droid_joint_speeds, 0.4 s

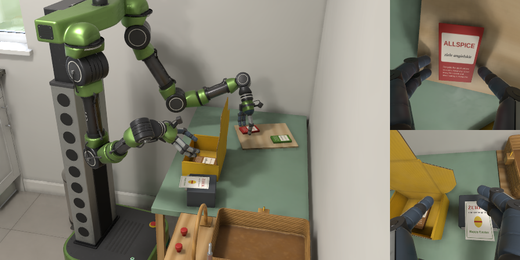R joints 22 -4 138 74 -103 70, 492 -185 1017, 77 34 -54, 34 -94 -10, 70, tips 0 -44 145, 12 43 147, -12 43 147. L joints 23 21 91 39 -99 114, 583 354 829, -1 0 -100, 58 -81 0, 75, tips 0 46 145, 12 -46 146, -12 -46 147. Torso joints 555. Base. Camera 954 -1569 1905, -28 83 -49, 95 32 1

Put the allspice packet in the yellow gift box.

[0.00, 0.00, 0.00, 0.00, 0.00, 0.00, 0.45, 0.000, 0.000, 0.000, 0.000, 0.000, 0.000, 0.000, 0.000, 0.000, 0.00, 0.00, -0.01, 0.00, 0.01, 0.00, 0.56, 0.000, -0.030, 0.000, 0.000, 0.030, 0.000, 0.000, 0.030, -0.001, 0.000, 0.000, 0.000, 0.000]
